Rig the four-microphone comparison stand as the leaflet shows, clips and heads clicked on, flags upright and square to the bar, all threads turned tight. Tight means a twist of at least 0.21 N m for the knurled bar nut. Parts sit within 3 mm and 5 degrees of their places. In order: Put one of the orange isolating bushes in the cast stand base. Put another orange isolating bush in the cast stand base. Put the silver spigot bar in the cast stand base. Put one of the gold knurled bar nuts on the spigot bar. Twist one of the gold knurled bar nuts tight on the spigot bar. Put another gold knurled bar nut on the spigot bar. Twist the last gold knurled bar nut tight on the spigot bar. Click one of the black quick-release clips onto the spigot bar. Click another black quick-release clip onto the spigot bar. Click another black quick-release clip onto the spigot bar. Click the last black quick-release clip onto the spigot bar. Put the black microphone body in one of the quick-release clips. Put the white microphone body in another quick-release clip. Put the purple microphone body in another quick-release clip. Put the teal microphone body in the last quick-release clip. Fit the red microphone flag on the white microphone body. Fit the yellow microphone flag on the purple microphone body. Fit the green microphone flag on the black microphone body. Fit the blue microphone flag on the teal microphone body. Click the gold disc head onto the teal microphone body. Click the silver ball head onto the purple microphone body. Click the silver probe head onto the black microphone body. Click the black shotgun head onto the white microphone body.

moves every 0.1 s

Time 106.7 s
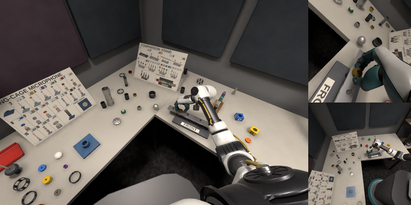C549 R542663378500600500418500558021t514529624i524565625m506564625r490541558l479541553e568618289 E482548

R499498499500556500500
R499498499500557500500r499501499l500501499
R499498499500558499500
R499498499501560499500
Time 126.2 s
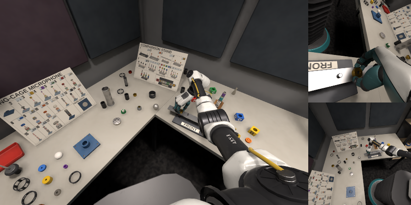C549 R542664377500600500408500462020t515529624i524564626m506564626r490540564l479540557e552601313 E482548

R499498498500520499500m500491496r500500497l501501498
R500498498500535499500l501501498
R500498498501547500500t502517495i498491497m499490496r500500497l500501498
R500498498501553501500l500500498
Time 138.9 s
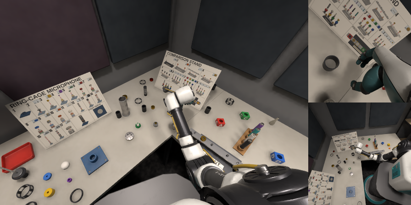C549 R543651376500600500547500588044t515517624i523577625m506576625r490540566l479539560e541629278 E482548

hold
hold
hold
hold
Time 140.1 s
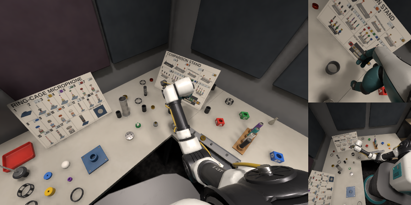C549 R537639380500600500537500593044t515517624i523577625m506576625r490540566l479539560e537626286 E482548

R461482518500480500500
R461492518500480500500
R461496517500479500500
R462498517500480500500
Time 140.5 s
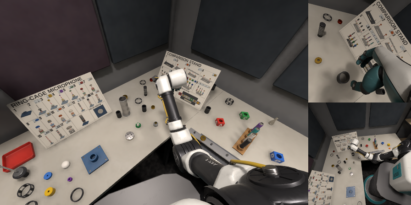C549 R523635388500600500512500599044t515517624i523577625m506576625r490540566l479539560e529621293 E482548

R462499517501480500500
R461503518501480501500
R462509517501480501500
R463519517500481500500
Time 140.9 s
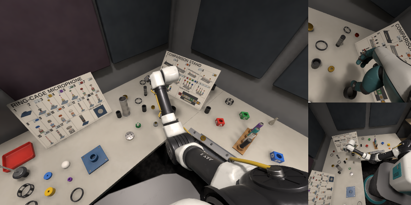C549 R508637395500600500485500599044t515517624i523577625m506576625r490540566l479539560e523616298 E482548

R466530515500482500500
R474542512500486500500
R482550507501491501500
R491555503
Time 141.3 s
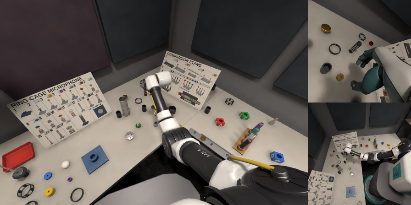C549 R498651400500600499466501594044t515517624i523577625m506576625r490540566l479539560e520613301 E482548

R497554500501498500500
R500545498
R501533498
R500517498
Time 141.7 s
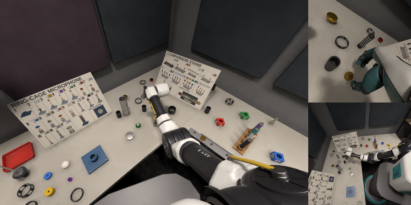C549 R497669400500600500464501593044t515517624i523577625m506576625r490540566l479539560e520613300 E482548

hold
hold
hold
R499508498
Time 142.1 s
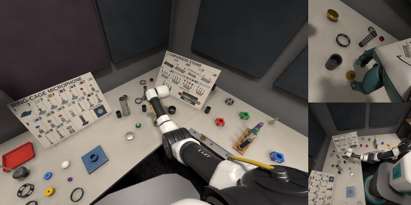C549 R497671400500600500464500593044t515517624i523577625m506576625r490540566l479539560e520613300 E482548

R499517498
R499523497
R500519499
R500512498
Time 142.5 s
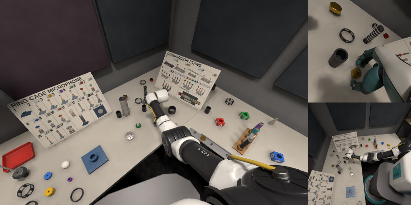C549 R497680400500600500464500593044t515517624i523577625m506576625r490540566l479539560e519612302 E482548

R500503499
hold
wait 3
Rt500505500i500495500m500495500
hold
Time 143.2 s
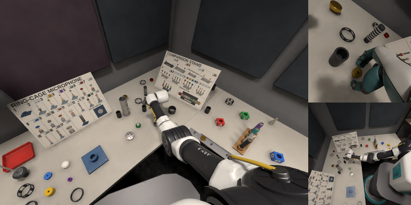C549 R497680400500600500464500593040t515519624i523574626m506574625r490540566l479539560e519612302 E482548

Rt500505500i500495500m500495500
Rt500504500i500495500m500495500
Rt500504500i500495500m500495500
Rt500504500i500495500m500495500
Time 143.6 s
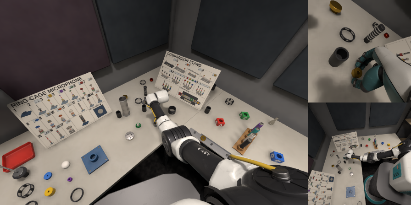C549 R497680400500600500464500593028t515524624i523568626m506568625r490540566l479539560e519612302 E482548

Rt500504500i500495500m500495500
Rt500504500i500495500m500495500
Rt500504500i500494500m500499500
Rt500503499i500498499m500498499
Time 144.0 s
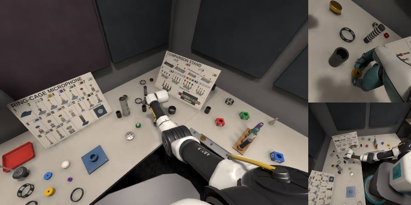C549 R497680400500600500464500593023t515526625i524564626m506565626r490540566l479539560e519612302 E482548

Rt501511497i500496498m500495497r500500498l500501498
Rt502518494i499493497m500491496r500500497l501500497
R500497499t501514496i499494498m500493497l501501497
R499495499r500500497l501501497
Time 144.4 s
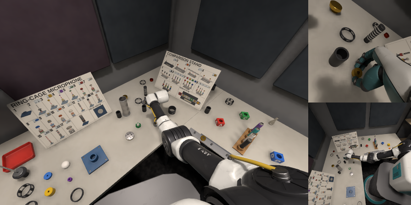C549 R497680400500600500464500593021t515528624i524563625m506564625r490540563l479539557e519612302 E482548

R499489499i499493498r500500497
R499481499l500500498
R504476498501497501500t501513497r500500497l500500498
R511475494500492501500
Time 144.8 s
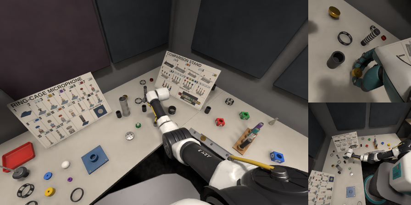C549 R498674400500600501462499592021t515528624i524563625m506564625r490540560l479540554e520613300 E482548

R519479491500486500500r500501497l500501498
R523482490500482500500t501516495i499493498m500492497l500501498
R525486490500480500500t502518495i499492498m499491497r500501498
R525488490500479500500t502519494i498491497l500501498
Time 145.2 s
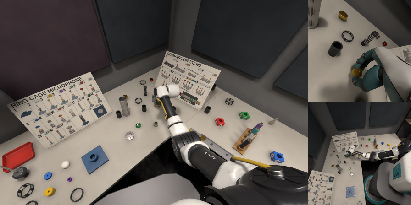C549 R506668396500600500442499581020t515528624i524563625m506564625r490541557l478541552e529617299 E482548

R525488490500479500500m499490496r499501499
R525488489500479500500
R525487489500480500500r500501499
R525487489500480500500
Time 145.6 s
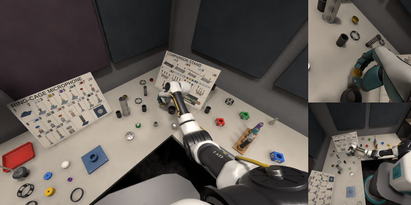C549 R516664393500600501422499563020t515528624i523563625m506564625r490542556l478542551e539617300 E482548

R525488489500480500500
R525488489500479500500
R525488489499479500500
R525487489499479500500
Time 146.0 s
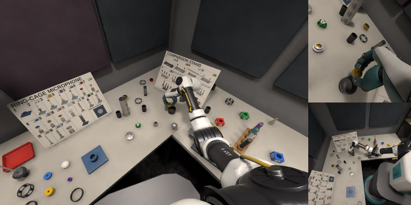C549 R525660389500600501408500539020t515528624i523563625m506564625r490542556l478542551e549614302 E482548

R525488489499480500500
R525488489500480500500
R525488489500480500500
R525488489500480500500
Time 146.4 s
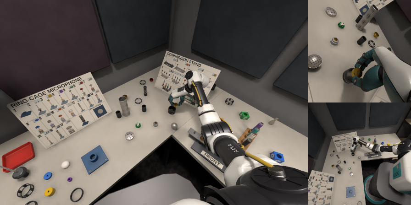C549 R535657385500600501401499513020t515528624i523563625m506564625r490542556l478542551e556610305 E482548

R525488489500480500500
R525487490500480500500
R523488489499481500500
R521489490499482500500
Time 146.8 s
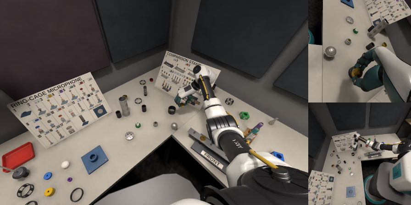C549 R544653381499600500401499487020t515528624i523563625m506564625r490542556l478542551e560604309 E482548

R516492492500486500500
R509494495
hold
hold
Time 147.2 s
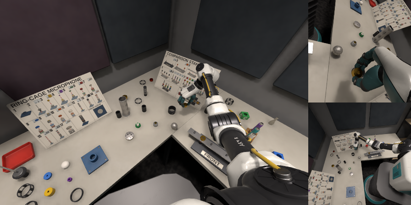C549 R548651380499600501402499478020t515528624i523563625m506564625r490542556l478542551e561602310 E482548

hold
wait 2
B499501497
B496503487
B491507473
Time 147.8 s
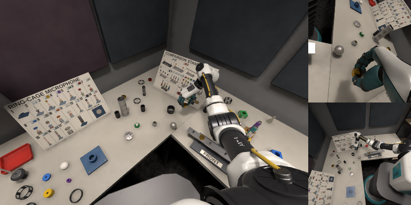C549 R548652380499600500402499478020t515528624i523563625m506564625r490542556l478542551e560602310 E482548

Rt501519494r499501499 B486512459
B481516447
B478519436
B475521428
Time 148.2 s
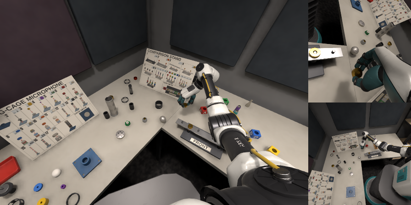C549 R547651380499600501402499478020t515528624i523563625m506564625r490543556l478542551e560603313 E482548

B474522423
B473523420
B475523423
B476522426
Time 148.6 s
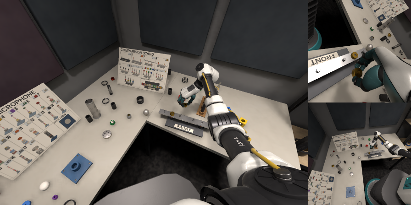C549 R547651380499600500402499478020t515528624i523563625m506564625r490543556l478542551e559602314 E482548

B478520433
B480516442
B485512455
B489509468
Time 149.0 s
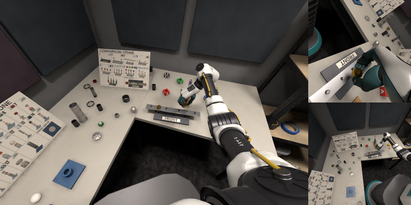C548 R548651381499600501402499478020t515528624i523563625m506564625r490543556l478542551e560602313 E482548

B494505483
hold
hold
hold
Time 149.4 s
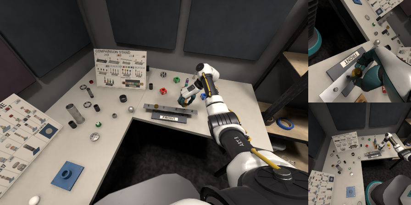C549 R548651380499600500402499478020t515528624i523563625m506564625r490543556l478542551e561602310 E482548

hold
hold
hold
hold
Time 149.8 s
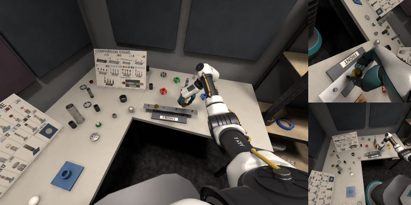C549 R548651380499600500402499478020t515528624i523563625m506564625r490543556l478542551e561602310 E482548

hold
hold
R500506499
R501514499500500499500
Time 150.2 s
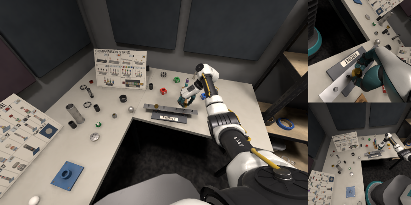C549 R548653380499600500402499478020t515528624i523563625m506564625r490543556l478542551e561602311 E482548

R501519499
R501516500
R501509499
hold
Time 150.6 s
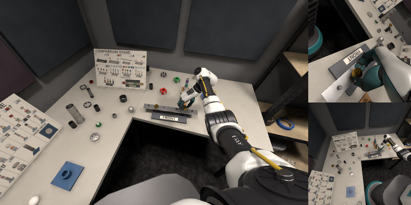C549 R549659380500600500402500478020t515528624i523563625m506564625r490543556l478542551e558601312 E482548

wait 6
R499497498
hold
hold
hold
R499499498
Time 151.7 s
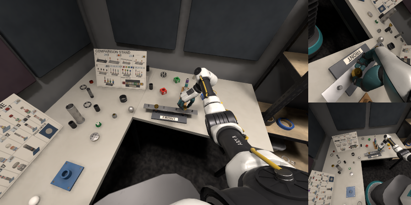C549 R548659380500600500402500478020t515528624i523563625m506564625r490543556l478542551e559601312 E482548

R499500497
R498502497
R499502497
R499503498
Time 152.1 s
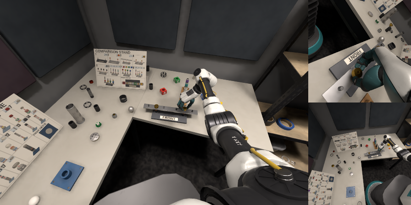C549 R548660380500600500402500478020t515528624i523563625m506564625r490543556l478542551e558602311 E482548

R499503499
R499504499
R499503498
R499502498
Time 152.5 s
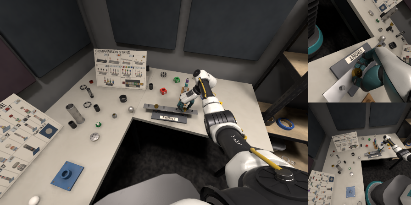C549 R548662380500600500402500478020t515528624i523563625m506564625r490543556l478542551e558601312 E482548

hold
Rm501491497
hold
hold
R499499499499514499500
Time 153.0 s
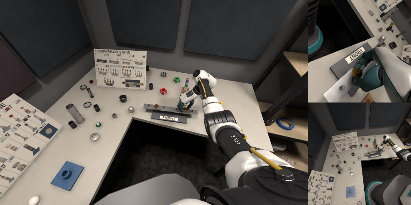C549 R548663380500600500402500479020t515528624i523563625m507564625r490543556l478542551e557601312 E482548

R499499499499528499500t501518495m499492497
R500499498500542500500
R500499498501548500500
R499499498501553500500
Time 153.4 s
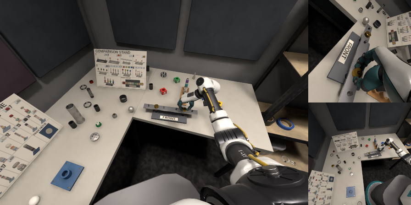C549 R548663380501600499405501533020t513528624i523563625m506564625r490543556l478542551e567611299 E482548

R499499498501555500500t503517495i499492498
R499499498501554501500t504517495
R499499499501554500500
R499499499500554500500t505516495
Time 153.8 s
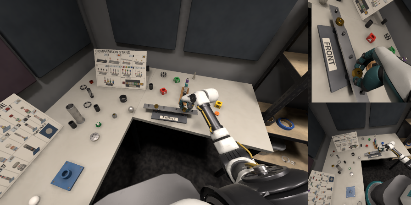C549 R548663380500600499449501586020t513529624i524563625m506564625r490543556l478542551e570621283 E482548

R499499498500556500500
R500499498500559500500
R500499498500560499500
R499499498500562499500
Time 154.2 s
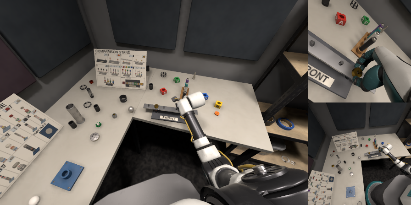C549 R548663380499600499523501597020t515529624i524564625m506565625r490543556l478542551e556628278 E482548

R499499498500562498500
R499499498500562499500
R499499498499562499500
R499499498499563499500
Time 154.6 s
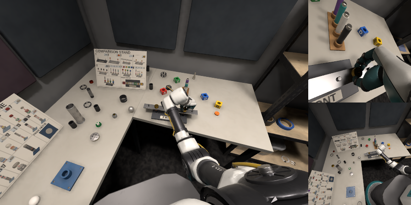C549 R549663381499600500586501551020t515529624i524564625m506565625r490543556l478542551e538626286 E482548

R499499498499563499500
R499499498499561499500
R499499497499556499500
R499499497499549500500t504515496i498490497
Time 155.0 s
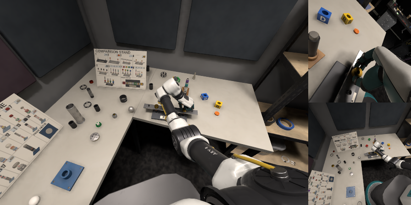C549 R549663380500600500598500478020t515529624i524564625m506565625r490543556l478542551e529613303 E482548

R499498497500541500500
R499498497500526500500
R499498497499512500500
hold
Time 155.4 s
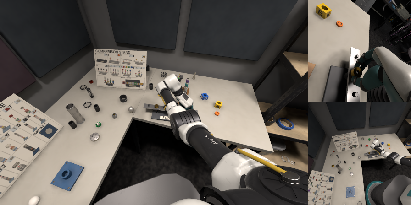C549 R549663380500600500586500449020t517529624i524564625m506563625r490543556l478542551e527602313 E482548

hold
Rt500515496m500493498
R499498498t500507498i499495499m500497499
R499497498500498500500t500499500i500501500m500501500
R499496498500495500500t500498500i500502500m500502500
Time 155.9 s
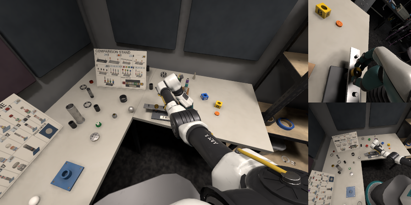C549 R549662380500600499586500450022t518528624i524564626m506564625r490543556l478542551e527601313 E482548

R499496498500489500500t500496500i500504500m500504500
R499496499500476500500t499493500i500508500m500508500r500498502l500499502
R500497499500462500500t498494500i499507500r500499503l500499503
R500498498501450500500t498497500i499504500m500504500r500498507l501498506
